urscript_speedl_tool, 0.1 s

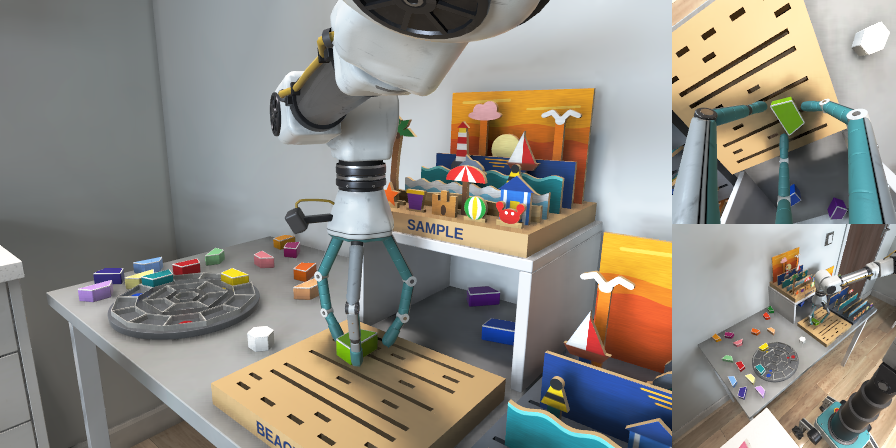R 28 299 574, 0 100 0, 19 0 98, 60, tips 0 -36 199, 31 18 200, -31 18 199. Base. Camera 346, 0 24 97, 100 2 0

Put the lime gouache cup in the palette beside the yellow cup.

speedl(in_tool([0.000, 0.000, 0.000, 0.00, 0.00, 0.00]), a=5)
rq_move(178)
set_thumb([0.000, 0.067, -0.003])
set_index([-0.051, -0.026, -0.003])
set_middle([0.056, -0.037, 0.000])
set_base([0.000, 0.000, 0.00])
